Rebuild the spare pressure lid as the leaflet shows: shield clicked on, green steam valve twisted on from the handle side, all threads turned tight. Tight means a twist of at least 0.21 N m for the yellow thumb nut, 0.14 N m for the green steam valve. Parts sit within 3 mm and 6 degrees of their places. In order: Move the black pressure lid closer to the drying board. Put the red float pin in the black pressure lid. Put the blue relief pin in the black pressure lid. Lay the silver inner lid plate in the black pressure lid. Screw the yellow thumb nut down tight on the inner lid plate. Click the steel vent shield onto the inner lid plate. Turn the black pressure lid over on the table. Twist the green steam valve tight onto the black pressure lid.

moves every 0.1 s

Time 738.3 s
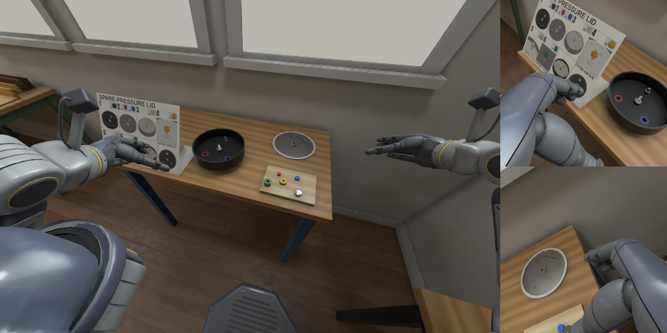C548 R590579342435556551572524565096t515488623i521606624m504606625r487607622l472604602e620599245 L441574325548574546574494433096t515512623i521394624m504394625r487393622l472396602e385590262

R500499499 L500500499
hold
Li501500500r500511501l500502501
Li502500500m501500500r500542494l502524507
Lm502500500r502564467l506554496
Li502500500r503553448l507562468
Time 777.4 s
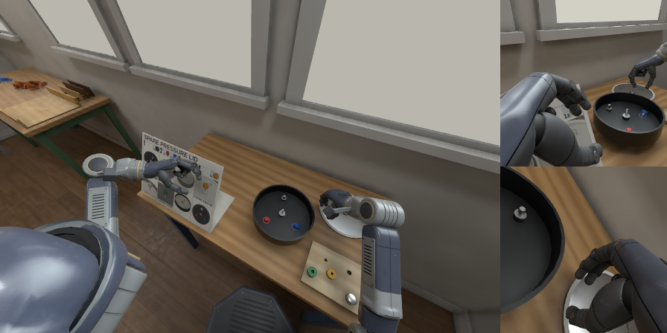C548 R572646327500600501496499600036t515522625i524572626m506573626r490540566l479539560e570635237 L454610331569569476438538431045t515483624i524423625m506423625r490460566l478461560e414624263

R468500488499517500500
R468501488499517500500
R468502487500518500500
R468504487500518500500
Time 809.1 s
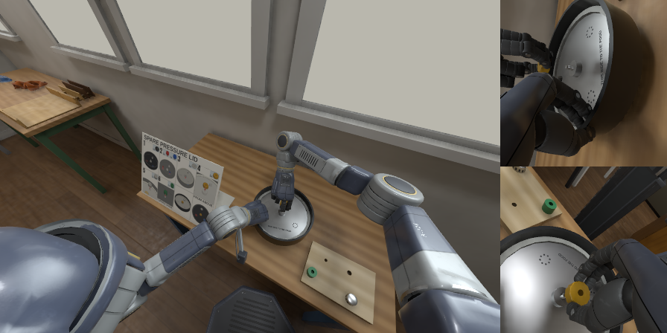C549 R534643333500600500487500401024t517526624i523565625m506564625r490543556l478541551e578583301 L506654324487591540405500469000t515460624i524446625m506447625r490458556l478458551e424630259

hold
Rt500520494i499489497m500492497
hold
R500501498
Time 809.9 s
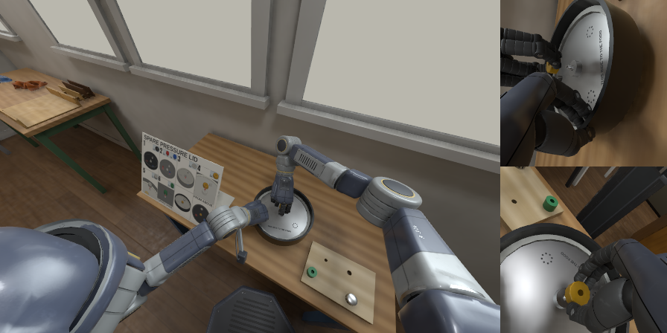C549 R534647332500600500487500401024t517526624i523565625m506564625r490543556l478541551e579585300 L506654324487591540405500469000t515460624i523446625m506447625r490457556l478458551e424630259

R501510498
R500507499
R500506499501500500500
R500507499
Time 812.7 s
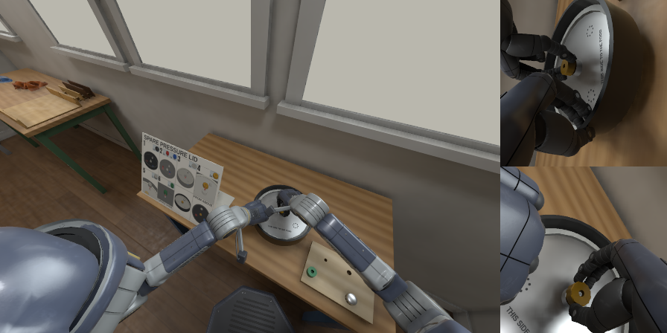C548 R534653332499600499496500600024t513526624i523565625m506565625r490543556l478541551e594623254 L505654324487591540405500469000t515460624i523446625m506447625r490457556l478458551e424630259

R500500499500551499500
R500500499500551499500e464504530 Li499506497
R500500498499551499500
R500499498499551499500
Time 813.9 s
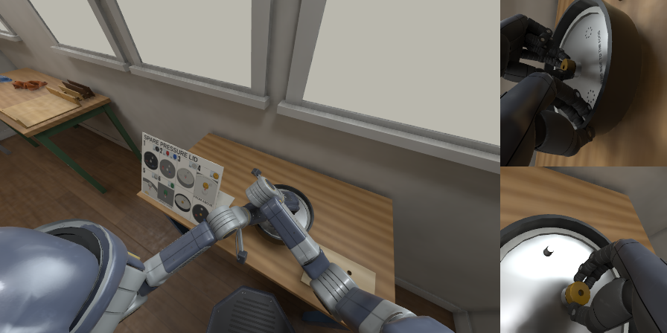C549 R534653332500600500594500535024t515526624i523566626m506565625r490543556l478541551e555629264 L506654324487591540405500469000t515460624i524446624m506447625r490457556l478458551e424630259

R500499497499509500500e475501495 L501500499
R500499498500509500500e476500496
R500499498500509500500e478498497
R499499498500506500500
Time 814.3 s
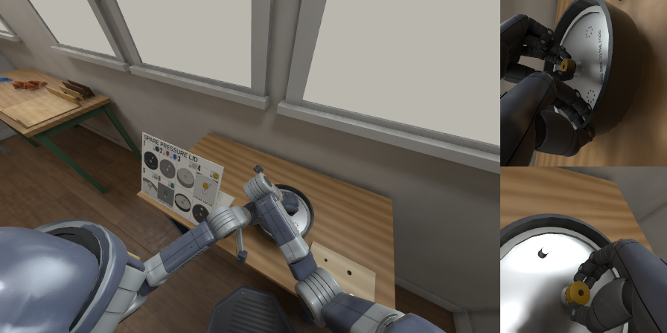C548 R534653332500600500597500522024t515526624i523566626m506565625r490543556l478541551e545629262 L506655324487591540405500469000t515460624i523446624m506447625r490457556l478458551e424630259

hold
R500499498t503519495i498487496
hold
Rt502516496i499490497m500492497
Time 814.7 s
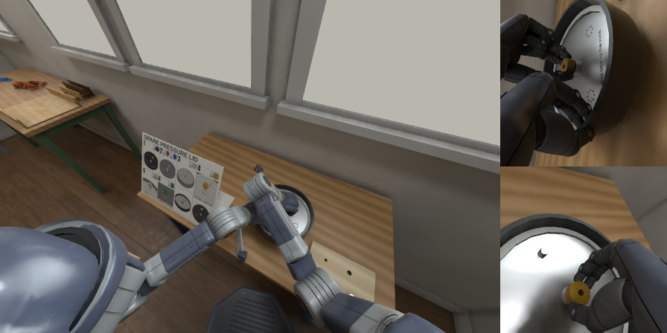C548 R534653332500600500598500522024t516526624i523566626m506565625r490543556l478541551e544629262 L506655324487591540405500469000t514460624i523446624m506447625r490457556l478458551e424630259

R500499498499499500500t500506499i500496499m500497499 Lt502481492i499505498
R499499498499495500500t499499500i500501500m500501500
R499499499500479500500t499498500i499502500m500502500
R500500499500460501500t499497500i499503500m500503500
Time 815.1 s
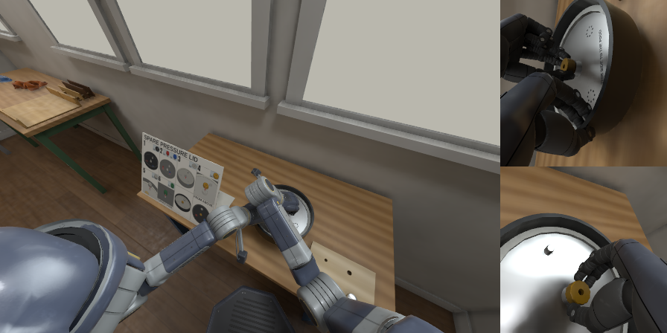C549 R534653332500600499590500543028t515525624i523568626m506567626r490543556l478541551e546630260 L506655324487591540405500469000t515460624i524446624m506447625r490457556l478458551e424630259

R500500498500451501500t500496500i500503500m500504500
R500499498501450500500t500495500i500506500m500507500r500500503l500499501
R500500499501450500500r500498506l500498505
R501500499500450500500t500498500i500503500m500503500r500499504l500499504
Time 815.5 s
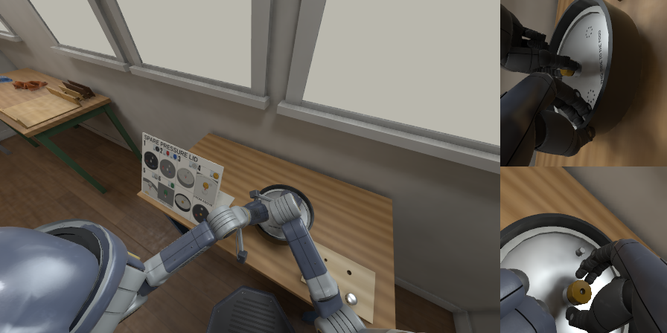C548 R534653332500600499543501590038t515520624i523574626m506573626r490543559l478540552e555635245 L506655324487591540405500469000t515460624i524446624m506447625r490457556l478458551e424630259

R501500499500450500500r500498506l500500505
R501500499500450500500l501499504
R501499499500450500500i501499499r500498503l501499504
R501499499501450500500r500500502
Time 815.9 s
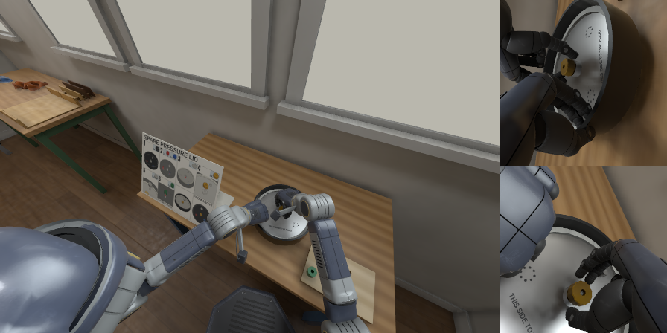C548 R534653332501600499469501595039t515520624i523574626m506574626r490540564l479539558e557636241 L506655324487591540405500469000t515460624i524446624m506447625r490457556l478458551e424630259

R501500499501450500500
R500500499500450500500r500500501l500500501
R500499499500450501500r500500501
R500499499500449501500
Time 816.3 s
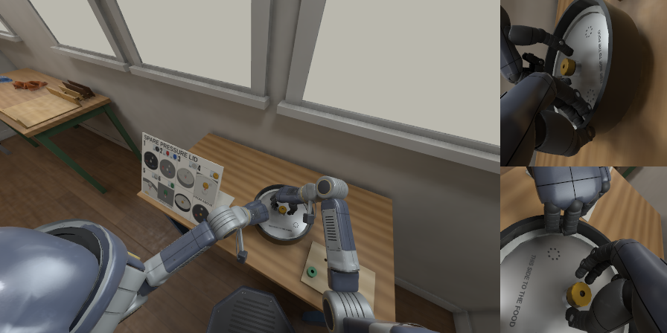C548 R534653332500600500408500539039t515520624i524573625m506574626r490540566l479539560e560633253 L506655324487591540405500469000t515460624i524446624m506447625r490457556l478458551e424630259

R500499499500449500500e507484543
R500499499500450500500
R499500499500450500500
R500500499500451500500
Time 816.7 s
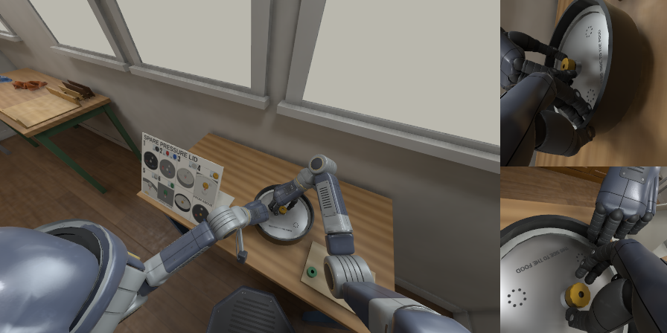C548 R534653332500600500407500463039t515520624i524573625m506574626r490540566l479539560e563625271 L506655324487591540405500469000t515460624i524446624m506447625r490457556l478458551e424630259

R500499499500455500500e514474534
R499499499500460500500e523471531
R501499499500462500500e524467530
R501500499500460500500e518461531
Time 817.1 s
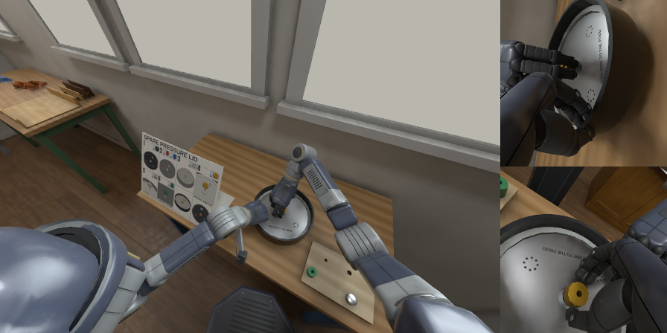C549 R533653332500600500447500415039t515520624i524573625m506574626r490540566l479539560e571612286 L506654324487591540405500469000t515460624i524446624m506447625r490457556l478458551e424630259

R501500499500456500500e509457531 Lm499510495
R500500499500453500500e498458529
R500500498500455500500e493464523
R500500498500472500500
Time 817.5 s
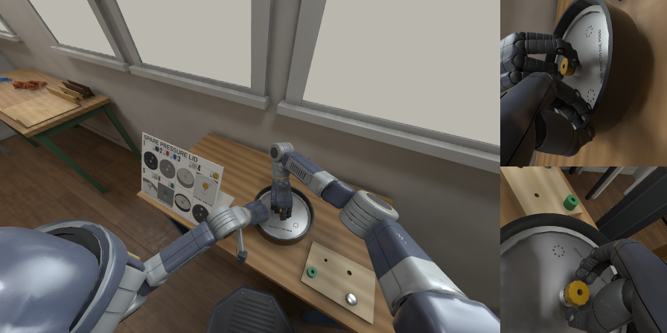C549 R534653332500600501510501400039t515520624i524573625m506574626r490540566l479539560e572595298 L506655324487591540405500469000t515460624i524445624m505447626r490457556l478458551e424630259

R501500498500490500500
R501500498
hold
Rt500504500i500497500m500495500
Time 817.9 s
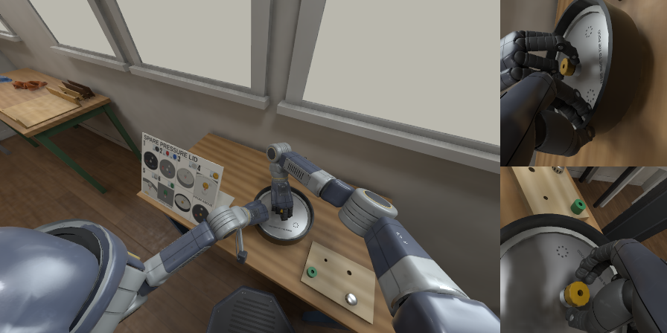C549 R534653332500600500514500401039t515520624i524573625m506574626r490540566l479539560e571594299 L506655324487591540405500469000t515460624i524446624m505447625r490457556l478458551e424630259

R500500499500502500500t500512500i500489500m500488500e501496502
R500499499500503500500e502494502
R501499500500503500500t500502499i499500500m500499499e501495502
R501500499500503501500t501507498i499500499m500500498r500500498l500500498e502496502
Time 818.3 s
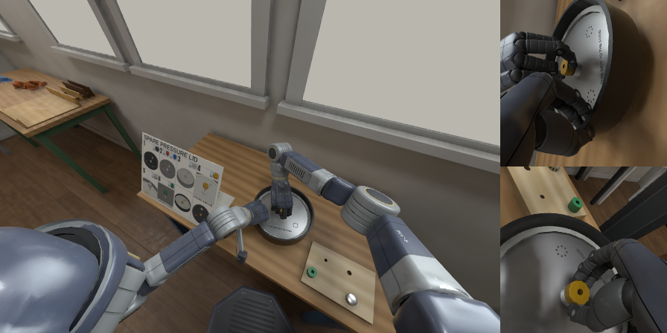C549 R534653332500600500510500400028t515525625i524568625m506567626r490540566l479539560e572592299 L506655324487591540405500469000t515460624i524446624m505447626r490457556l478458551e424630259

R501500499500505500500t502515495i498496498m500496496r500500497l501500497e503496501
R501499499500510500500t502518495i499493498m500493497e505497500
R501499499500526500500t503519495i499491498m500491497r500500497l501501497e515501495
R501499499500542500500r500500497
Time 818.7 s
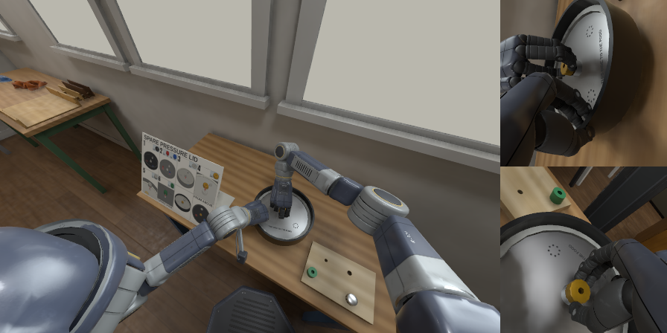C549 R534654332500600500489500401025t514528624i523568625m506567624r490540563l479539557e576592298 L506655324487591540405500469000t515460624i524446624m505447626r490457556l478458551e424630259

R501499498500548500500t503517495m500491497l500500498
R501499498501549500500r500500497l500500498e534520473
R501499498501549500500l500500498
R500499498500550501500
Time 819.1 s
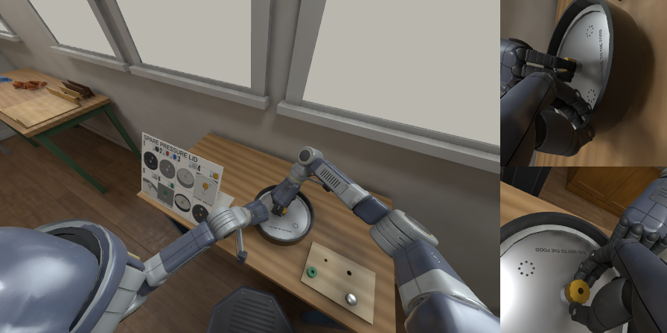C549 R534654332501600500419501441024t514528624i524567625m507566624r490540559l479540554e589600288 L506655324487591540405500469000t515460624i524446624m505447626r490457556l478458551e424630259

R500499498500550501500t504517495r500501497l500501498
R500499498501550500500
R499499499501549500500
R499499499500549500500
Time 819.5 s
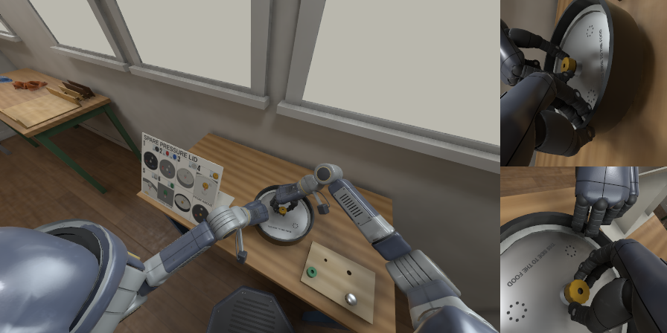C548 R534654332501600500401501512024t515527624i524567625m507566624r490541557l479541552e597613269 L505655324487591540405500469000t515460624i524446624m505447626r490457556l478458551e424630259

R499499499500550500500t503518495m499492498r499501499l500501499
R498499499501550500500
R498499499501549500500 Lt501482492m500510494
R498499499501549500500
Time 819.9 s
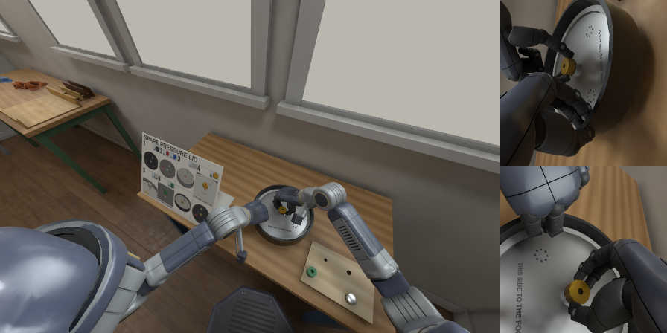C548 R534654332501600499429501570024t515527624i524567625m506565625r490542556l478542551e592624253 L505655324487591540405500469000t515460624i524446624m505447625r490457556l478458551e424630259

R498499500501550500500
R498498500501550500500
R498499500500550499500e475508505
R499499499500550499500
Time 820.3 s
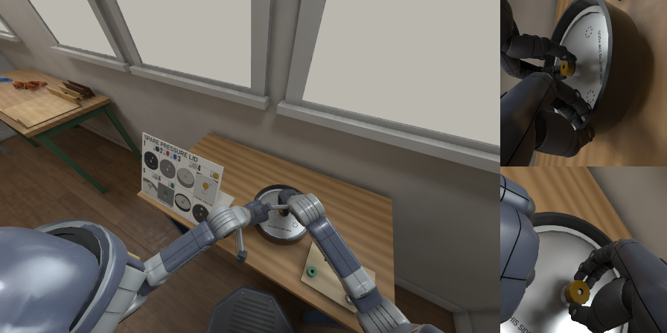C548 R534654332500600498497502600024t514527624i524567625m506565625r490542556l478542551e579631248 L505655324487591540405500469000t514460624i524446624m504447625r490457556l478458551e424630259

R499499499501549499500
R499499500501549499500e486492538
R500498500501550499500
R500498500500547499500
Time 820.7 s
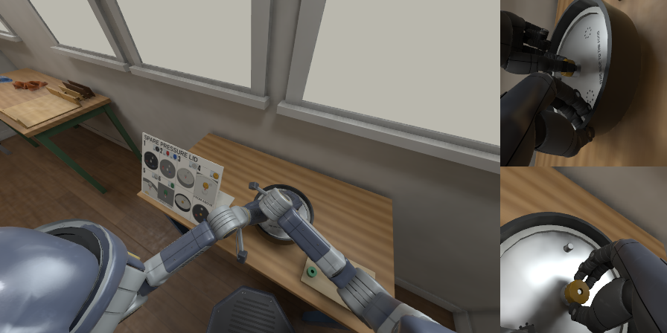C548 R534654332500600499565501576024t514527624i524567625m506565625r490542556l478542551e571629262 L506655324487591540405500469000t514460623i524446624m504447625r490457556l478458551e424630259

R499498500500533500500
R499498499501518500500
R500498498500511500500
R499496500500510500500e485500503
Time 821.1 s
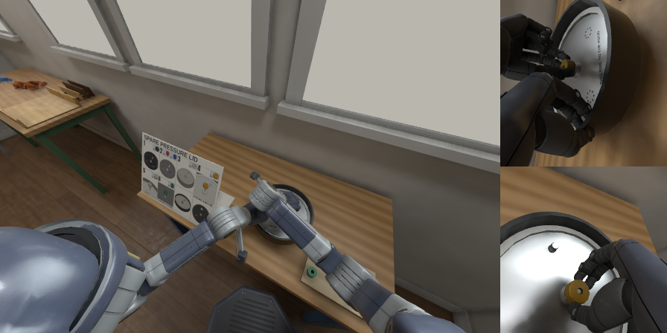C549 R534654332499600500588501548024t515527624i524567625m506565625r490542556l478542551e565626269 L506655324487591540405500469000t514460623i524446624m504447625r490457556l478458551e424630259

R499497501501510500500e471508491
R500498499500509500500t504518495i499490497m500493497r500501499e468509487
R501498498500509499500e472504491
R501498498500510499500e475501493
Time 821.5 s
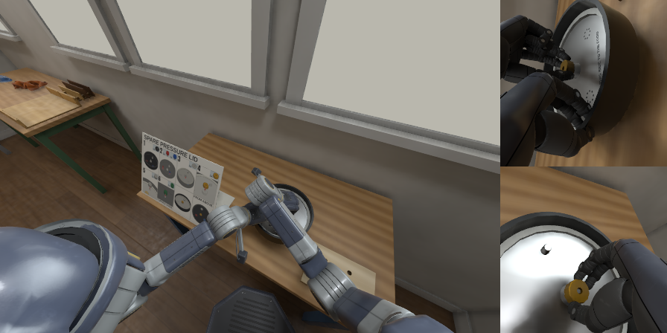C549 R534653332500600500594500533024t515527624i524567625m506565625r490543556l478542551e553629265 L506655324487591540405500469000t514460623i524445624m504447625r490457556l478458551e424630259

R501498498500510500500e476500494
R501499498500509500500e477499496
R501499499501506500500
R501498499501503500500
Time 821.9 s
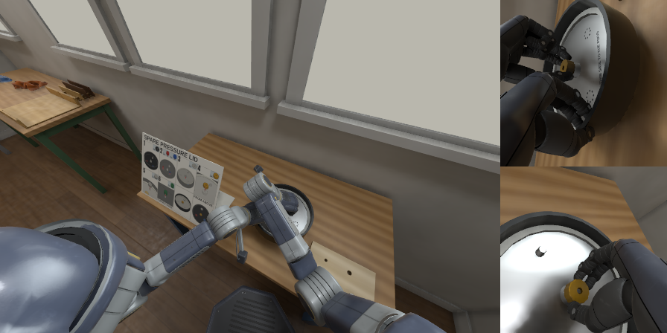C548 R534654332500600500597500522024t516527624i524567625m506565625r490543556l478542551e545629262 L506655324487591540405500469000t514460623i524445624m504447625r490457556l478458551e424630259

hold
R501499499
Rt502516495i498491497m500495498
R501498499500499500500t501507498i499496499m500498499
R501498499500497500500t500499500i500501500m500501500
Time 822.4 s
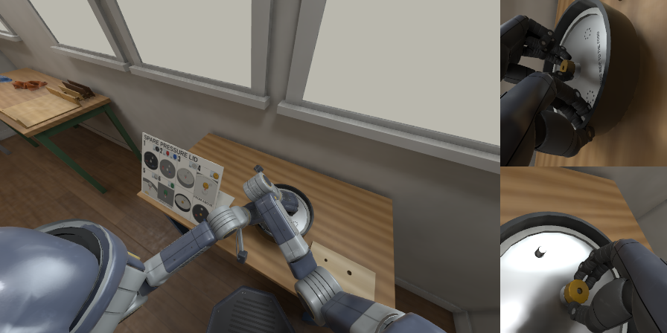C548 R534654332500600500597500522024t515527624i524567625m506565625r490543556l478542551e545629263 L506655324487591540405500469000t514460623i524445624m504447625r490457556l478458551e424630259

R501499499500483500500t500498500i500502500m500502500
R501499499500464500500t500498500i500503500m500503500
R500499498500454500500t500497500i500504500m500504500
R500500497500451500500t500495500i500505500m500506500r500499502l500499501
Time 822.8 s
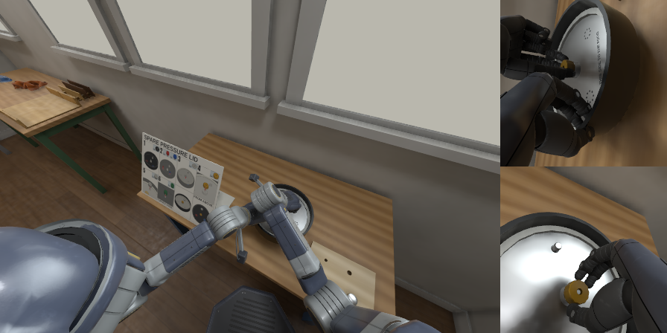C548 R534653333500600499577501563030t516524624i524570625m506568625r490543556l478542551e551633254 L506655324487591540405500469000t514460623i524445624m504447625r490457556l478458551e424630259

R501500498500450500500i500503500r500498506l501498505
R501500499500450500500m501504500r500499505l500499504
R500500499500451500500r500498504l500499503
R500500499500451501500r500499505l501498503
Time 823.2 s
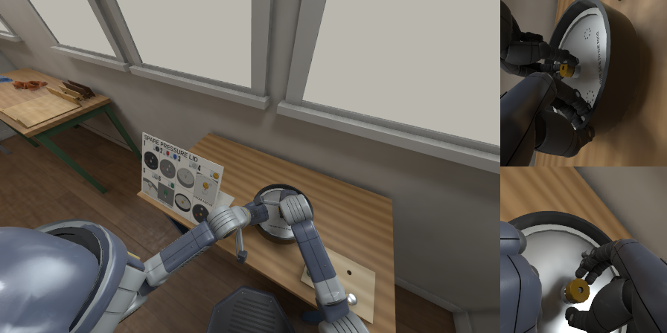C548 R534654332500600499521501598039t516520624i524573625m506573625r490541561l478540555e557636241 L506655324487591540405500469000t514460623i524445624m504447625r490457556l478458551e424630259

R501500499500450501500l501498503
R501499499501450500500r500501503
R501499499501450500500t499500500r500500502l500500502
R501500499500450500500r500500501
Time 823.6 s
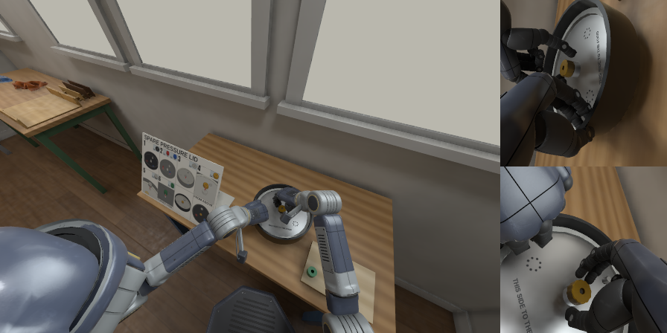C548 R534653332501600500440501580039t515520624i524573625m507574625r490540565l479538558e559635245 L506655324487591540405500469000t514460623i524445624m504447625r490457556l478458551e424630259

R500500499500450501500r500500501l500501501 Lt500482493i498507498m501510495
R500499499500450501500e507488540
R500499499500450500500
R499499499500450500500
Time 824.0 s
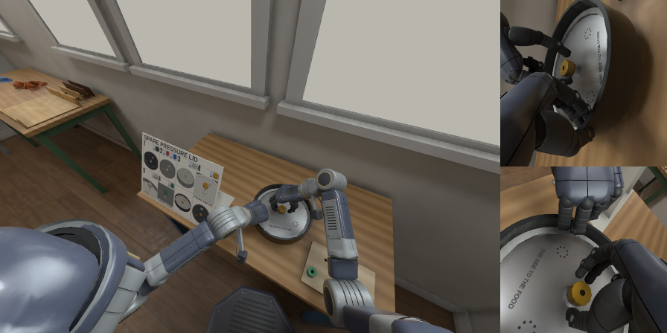C548 R534653332500600500404500526039t515519624i524573625m507574625r490540566l478539559e562630261 L506655324487591540405500469000t514460624i523446625m506447625r490457556l478458551e424630259

R501499499500451500500
R501500499500451500500
R500500499500454500500
R499499499500459500500e515474531
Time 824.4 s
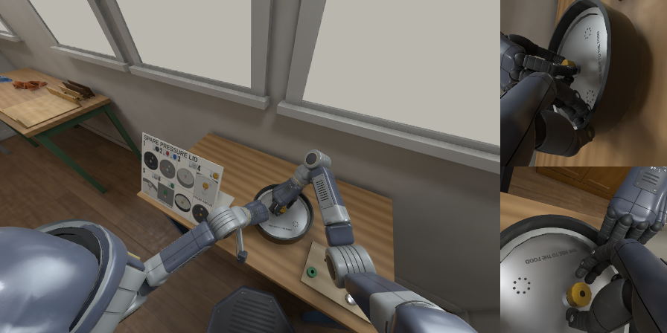C549 R534654332500600500416500446039t515519624i524573625m507574625r490540566l478539559e564621278 L506655324487591540405500469000t514460624i523446625m507447625r490457556l478458551e424630259

R499499499501461500500e524469530
R501500498500459500500e522462531
R501500498500457500500e512458532
R502500499500454500500e502458530
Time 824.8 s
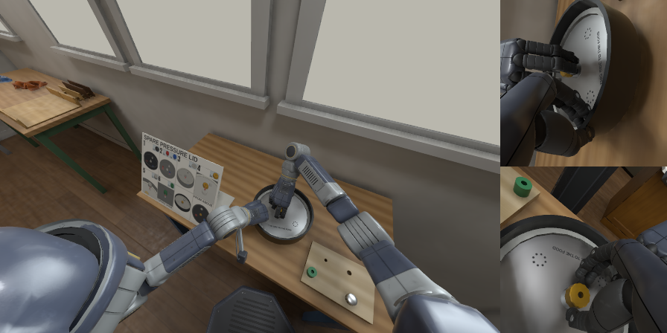C549 R534653332500600500457501410039t515519624i524573625m507574625r490540566l478539559e573605292 L506655324487591540405500469000t514460624i523446625m507447625r490457556l478458551e424630259

R501499499500454500500e494461526
R500499499499470500500
hold
hold
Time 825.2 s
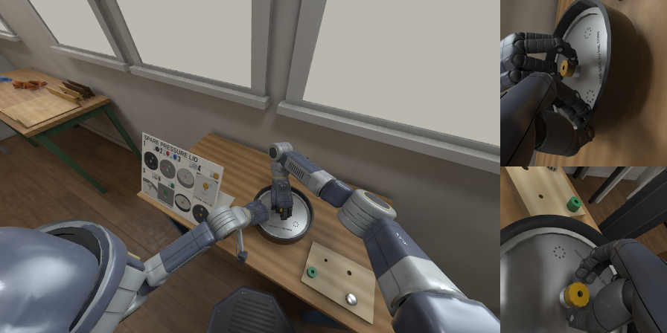C549 R534653332500600500509500400039t515519624i524573625m507574625r490540566l478539559e571595298 L506655324487591540405500469000t514460624i523446625m507447625r490457556l478458551e424630259

R501500498
hold
hold
R500500499t500507500i500493500m500493500e501496502
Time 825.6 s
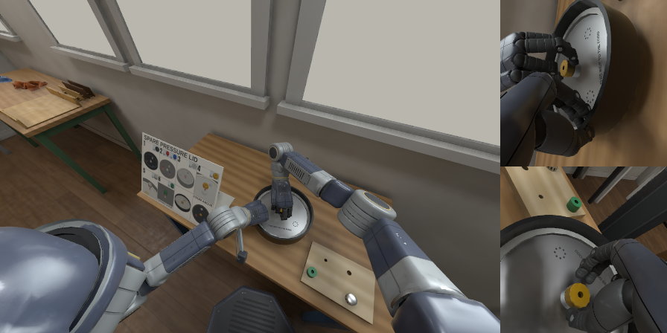C549 R534654332500600500508500400039t515519624i524573625m507574625r490540566l478539559e571595298 L506655324487591540405500469000t514460624i523446625m507447625r490457556l478458551e424630259

R500500500501502500500t500512500i500489500m500489500e503494503
R500500500501503500500i500489500m500489500e502495502
R500499499500503501500t501503499i499502500m500502500e501496502
R500500500500505501500t501509497i499501499m499500498r500500497l501500498
